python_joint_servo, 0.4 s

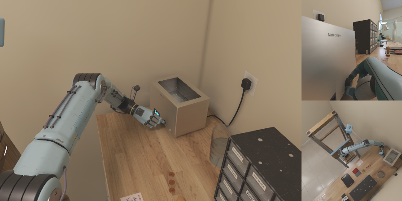R joints -67 81 -5 55 117 -90 1, 683 460 36, 77 -16 -62, 15 -89 42, 6, tips 14 32 124, 16 62 125, 7 44 68, -9 40 60, -21 40 54. Torso joints 770. Camera 358 -433 785, 24 80 -55, 96 -28 1
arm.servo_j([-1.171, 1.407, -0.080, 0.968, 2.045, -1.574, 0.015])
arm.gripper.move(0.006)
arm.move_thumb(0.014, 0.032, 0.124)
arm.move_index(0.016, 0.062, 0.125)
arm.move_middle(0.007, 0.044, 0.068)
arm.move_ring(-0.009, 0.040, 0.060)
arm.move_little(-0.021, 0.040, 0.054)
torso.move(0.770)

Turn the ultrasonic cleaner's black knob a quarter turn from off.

arm.servo_j([-1.098, 1.232, 0.006, 1.204, 2.078, -1.295, 0.244])
arm.gripper.move(0.000)
arm.move_thumb(0.020, 0.068, 0.106)
arm.move_index(0.022, 0.027, 0.106)
arm.move_middle(0.007, 0.044, 0.065)
arm.move_ring(-0.010, 0.041, 0.057)
arm.move_little(-0.021, 0.040, 0.053)
